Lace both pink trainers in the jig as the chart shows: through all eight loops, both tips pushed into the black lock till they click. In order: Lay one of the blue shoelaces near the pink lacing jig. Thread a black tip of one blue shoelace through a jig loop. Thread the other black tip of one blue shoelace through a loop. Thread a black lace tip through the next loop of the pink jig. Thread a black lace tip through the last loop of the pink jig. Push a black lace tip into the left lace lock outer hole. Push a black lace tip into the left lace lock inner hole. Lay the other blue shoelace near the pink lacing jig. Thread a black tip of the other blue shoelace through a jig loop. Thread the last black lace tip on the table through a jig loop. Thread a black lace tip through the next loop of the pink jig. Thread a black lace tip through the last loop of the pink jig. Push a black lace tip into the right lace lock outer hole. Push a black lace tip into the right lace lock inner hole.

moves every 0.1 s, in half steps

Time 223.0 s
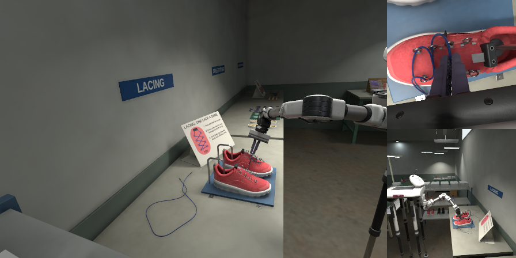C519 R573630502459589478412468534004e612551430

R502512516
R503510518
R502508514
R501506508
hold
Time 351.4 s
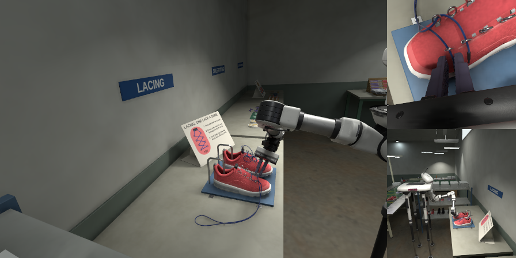C519 R571641466447572456421476556011e567552422

R503498508511500490500
R502506512525500478500
R498516512534502471500
R493520505529502476500
R492520497518500483500
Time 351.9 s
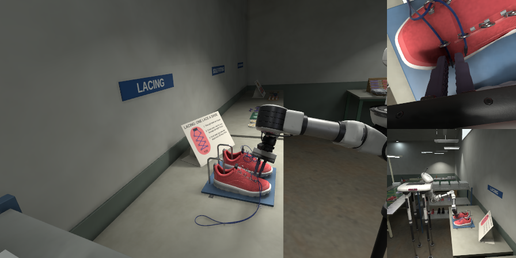C519 R570643468461588473417479552014e563552409

R495516495509500491500
R497512492504500497486
hold
hold
hold
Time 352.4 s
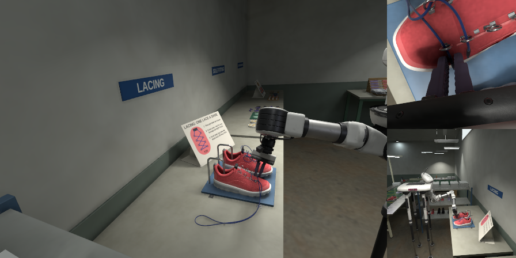C519 R570645467464590476416480551003e562553405

hold
hold
hold
hold
R501498504519498493500
R503492508536494487500
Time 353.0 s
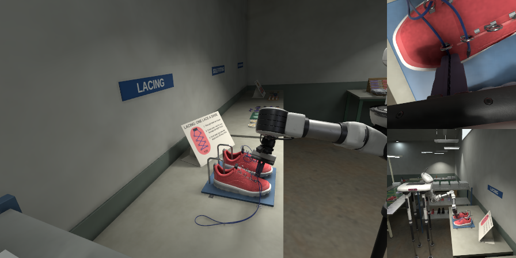C519 R570645467465592480416479550001e562553402

R505486505544492483500
R505482503542492484500
R499484494529494490500
R494486487511498494510
R496492488
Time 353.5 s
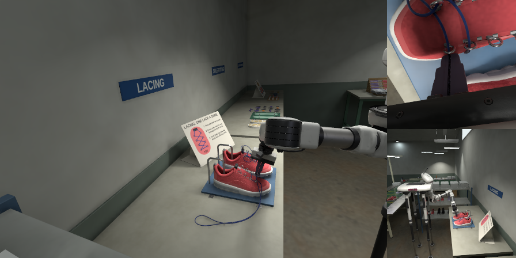C519 R570641467476597505411476538001e562554381

R497498496500500500500
hold
R500498500
R502492502496500503500
R503486504489500506500
